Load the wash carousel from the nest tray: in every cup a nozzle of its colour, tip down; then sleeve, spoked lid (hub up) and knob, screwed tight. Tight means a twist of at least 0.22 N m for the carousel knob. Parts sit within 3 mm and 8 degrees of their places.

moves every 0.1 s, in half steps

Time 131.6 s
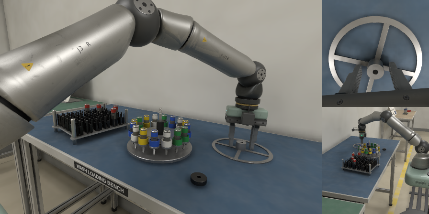C511 R566558380500600500597500474051e485474347

hold
R500500500500500500469
hold
hold
hold
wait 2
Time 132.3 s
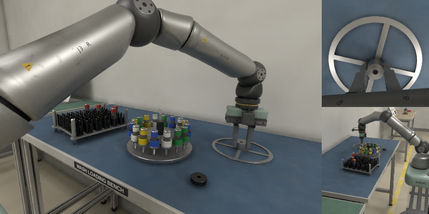C511 R566558380500600500597500474028e485474347

R500476500
R498448501
R493420499
R482406500
R460408499500498500500
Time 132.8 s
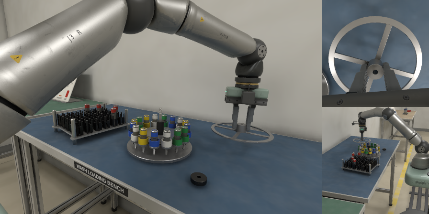C511 R563540380500600500597500474028e482468344

R437422499
R419440501e428444483
R410454501
R403462501
R402464498
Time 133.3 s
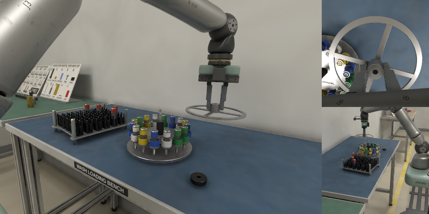C511 R539526380500600500597500475028e463453338

R402466498500498500500
R402466500
R402466500
R402468500
R402478500
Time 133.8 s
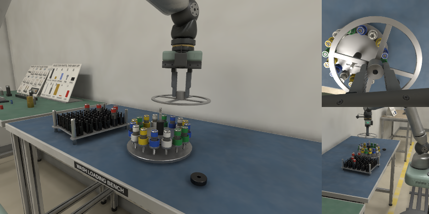C511 R512518379501600500597499476028e446441322

R407494500
R434514500
R465528501
R487520502
R497504499
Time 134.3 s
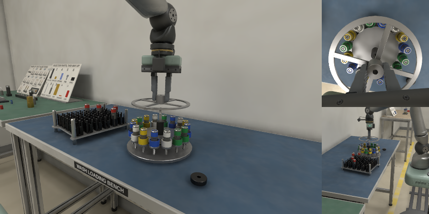C511 R499522379500600500597500476028e441438315

hold
R500498500
R500500500
R500508500
R500518500
R500518500
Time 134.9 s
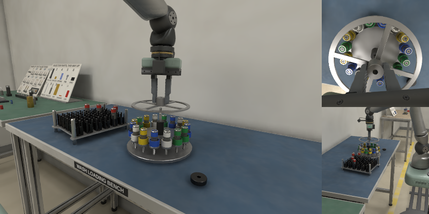C511 R500524379500600500597500476028e441438315

R500516500
R500520500e495504513
R500528500
R500534500
R500536500
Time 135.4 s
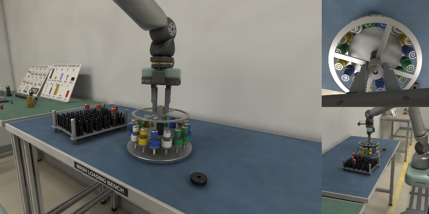C511 R500530379500600500597499476027e441439319

R498528501501500502490
R500516500500498500519
R500506500
R500502500500500500500
hold
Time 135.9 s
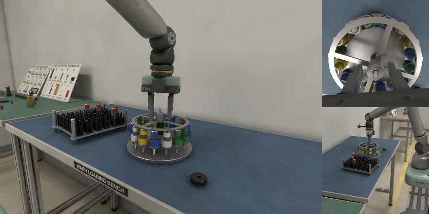C511 R500536379500600500597500476047e441440321

hold
hold
R499474498500498500500
R500450496500492500500
R510454480500480500500
R518472463500468500510
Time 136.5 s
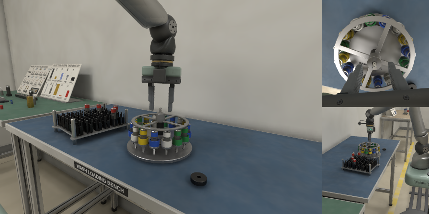C511 R500528377500600500599500484047e442438316

R523494449500464500500
R524512447500462500500
R524522449500462500500
R524522449500464500500
R523522449500464500500
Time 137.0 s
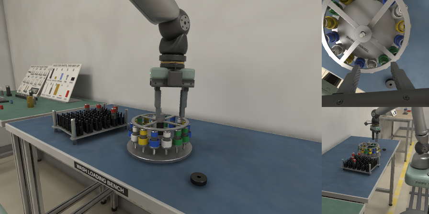C511 R507531363500600501598500520057e444436309

R523524451498462501500
R523522451499462498500
R523524451499464498500
R522524448500464500500
R524526449500462500500
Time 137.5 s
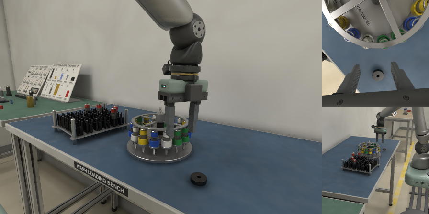C511 R513537350500600500586500551057e446436306

R524528447500462500500
R523532449500464500500
R520534457499470498500
R515534466499478498500
R508522481
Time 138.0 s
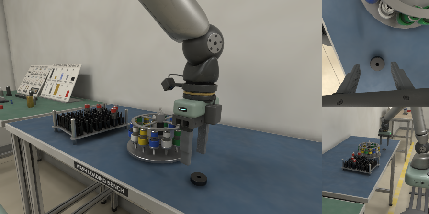C511 R519547336500600500564500577057e450437307

R502508495500498500500
R500500500
hold
hold
hold
R509514500
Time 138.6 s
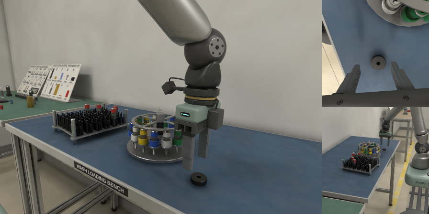C511 R519548336500600500563500577057e451437308

R517532499
R514546498e521516541
R505548497
R500536500
R500522500
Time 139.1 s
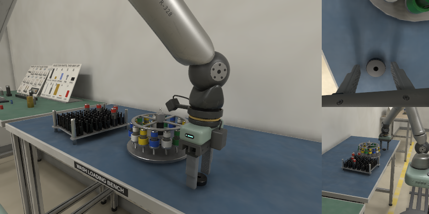C511 R522558335500600500563500577057e456440316

hold
hold
R500500500500498500460
R500500500500498500460
R500500500500500500460
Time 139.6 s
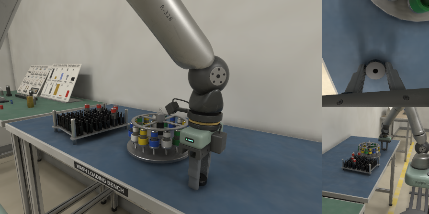C511 R522560335500600500563500578035e457441317

R500500500500502500490
R500500500500500500490
R500500500500500500490
hold
hold
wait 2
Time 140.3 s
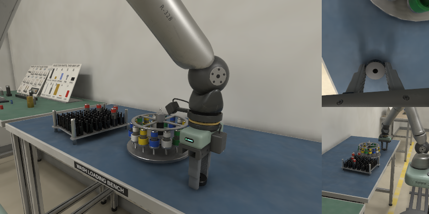C511 R522560335500600500563500577035e457441317

R500474500500494500500
R500448500500486500500
R497430504500476500500
R496424511498468501500
R488428521500466500500
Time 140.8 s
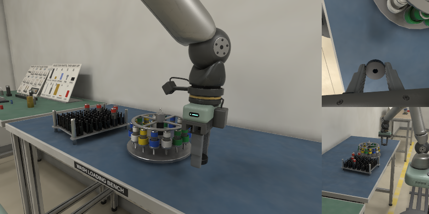C511 R522547336500600500552500586035e451437308

R482438533500466500500
R478448543500464500500
R476458551500464500500
R471466556500466500500
R470472558500466500500
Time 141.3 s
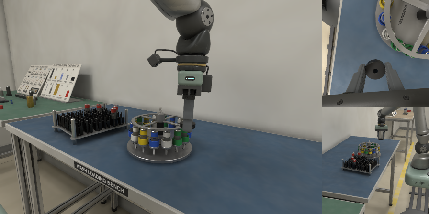C511 R515531349501600500517500599035e446435303

R468476559501464502500
R469478561501464502500
R469478561500466500500
R467478562500466500500
R467476566500464500500
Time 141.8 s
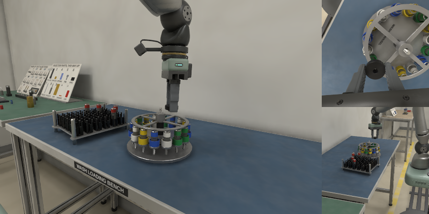C511 R506525366500600500482500598035e445436306

R467480566500466500500
R472494558500472500500
R478504543501478502500
R489506523501488502500
R496502506
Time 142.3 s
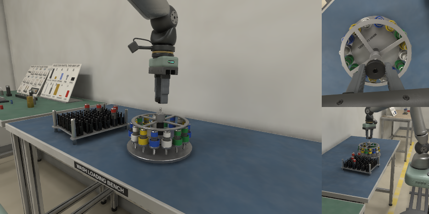C511 R500523379499600500459500591035e446437312

hold
hold
R503500501504500494500
R506500504504500489500
R505504502503500492500
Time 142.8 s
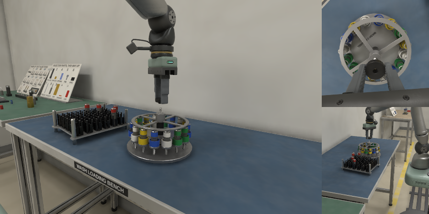C511 R500523380504600502459500591035e445437311

R503512501
R499514498
R500516500
R500516500
R500516500
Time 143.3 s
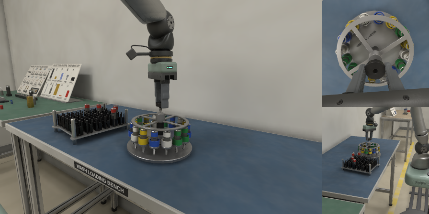C511 R500526380505600502459500591035e445437312

R500516500
hold
R497514499
hold
hold
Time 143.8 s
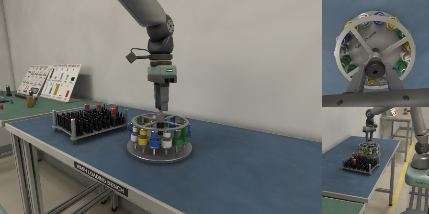C511 R500528380505600502459500591035e445437312

hold
R502500499500500500511
hold
hold
hold
R498504501499500503500
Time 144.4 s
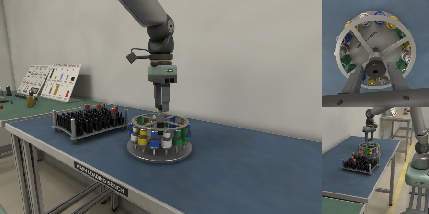C511 R500529380504600502459500591046e445437312

R495508498497500508500e499504516
R495508498497500508500
R496504500
hold
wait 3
R500500500498500501460
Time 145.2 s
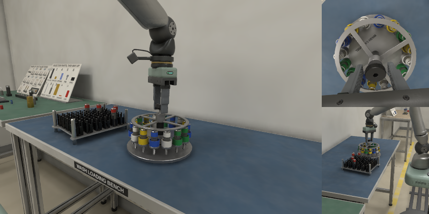C511 R499530379500600500459500591046e445438315

R500500500498500501460
R500500500500500500465
hold
hold
hold
R500500500500542500500
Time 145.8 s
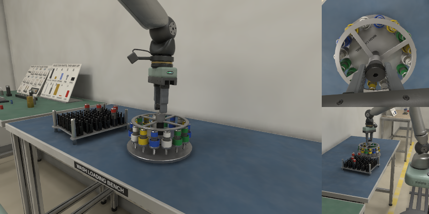C511 R499530379500600500459500591034e445438315

R500500500500586500500
R500500500500600500500
R500500500500600500500
R500502500500600500500
R500502500500600500500
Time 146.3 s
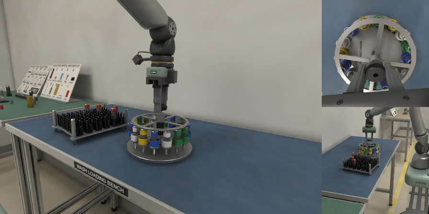C511 R500530379500600500547500588034e444438316

R500500500500600500500
R500500500500600500500e488502512
R500502500500600500500
R500502500500600500500
R499500498501600502500
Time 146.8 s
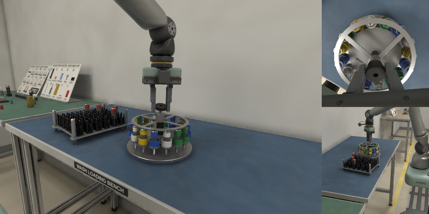C511 R500530379501600500598499520034e441439318

R499500498501600502500
R499500498500600500500e484504514
R499502498498600501500
R498502501498600501500
R500502500500600500500
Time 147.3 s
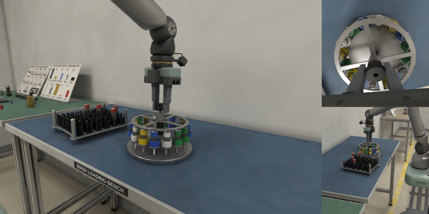C511 R500530379500600500564500424034e438440321

R497502499500600500500
R498502501501600502500e480508518
R498502501500600500500
R498502501500600500500
R498502501500600500500
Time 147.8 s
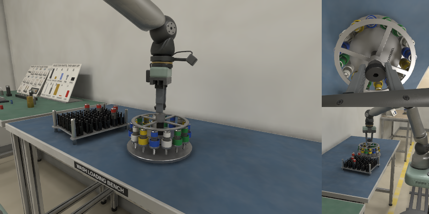C511 R500530379500600500473500404034e433442326

R498502501500600500500e472516529
R498502501500600500500
R498502501500600500500
R498502501500598500500e468524540
R499502503500600500500
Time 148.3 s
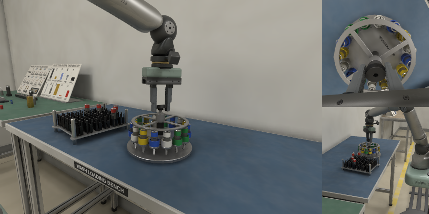C511 R500530379500600500405500468034e425447335

R501502502500600500500
R501502502500592500511
R501502502499556498500
R500502500499518498500
hold
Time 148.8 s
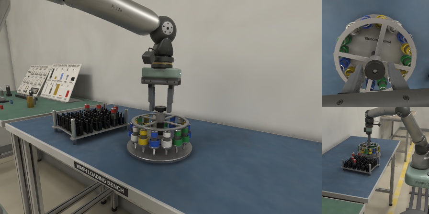C511 R499530379500600500405500531045e419453343

hold
hold
R500500500500454500500
R500500500500408500500
R502498499500394500500e531468459
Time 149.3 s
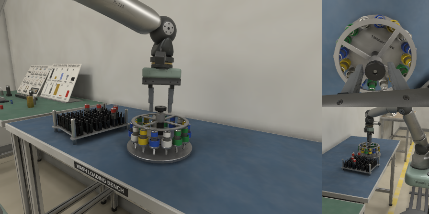C511 R500530379500600500401500486045e422449338

R500500500500392500500
R500500500500392500500
R500498500500394500500
R500500500500394500500
R500500500500394500500e526488475
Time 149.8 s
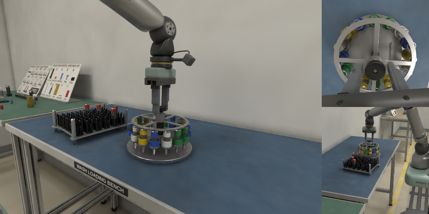C511 R500530379500600500462500408045e431442327

R500500500500394500500
R500500500500392500500
R502500499500392500500
R500500500500394500500
R498500501500394500500
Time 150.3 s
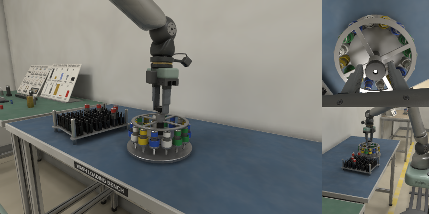C511 R500530379500600500560500420045e438440321

R500500500500394500500e512496492
R500500500500392500500
R500500500500392500500
R502500499500394500500
R500500500500394500500
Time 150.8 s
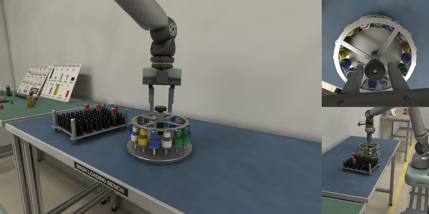C511 R500530379500600500599500512045e441439318

R498500501500392500500
R500500500499392498500
R500500500500394500500
R500500500500394500500e503500496
R500500500500392500500
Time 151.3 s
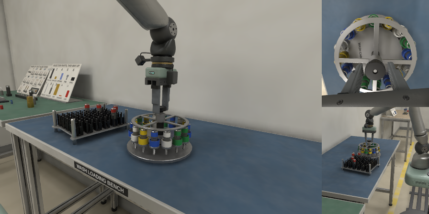C511 R500530379500600500540500592045e444438316

R498500501500392500500
R502500499500394500500
R500500500500400500500
R500500500500438500500
hold
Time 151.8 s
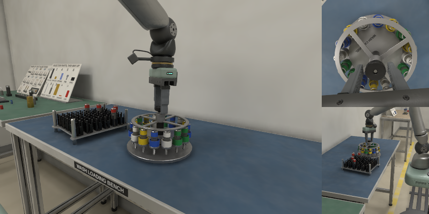C511 R500530379500600500462500593045e446438315

hold
R500500500500500500460
R500500500500500500460
R500500500500500500465
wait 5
R500500500500546500500
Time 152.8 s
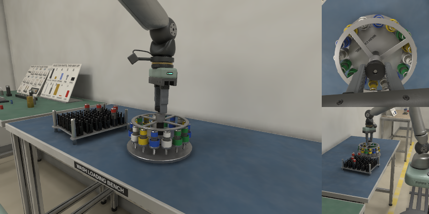C511 R500530379500600500462500593035e446438315

R500500500500592500500
R500500500500606500500
R500500500500608500500e486502509
R500500500500608500500
R500500500500608500500
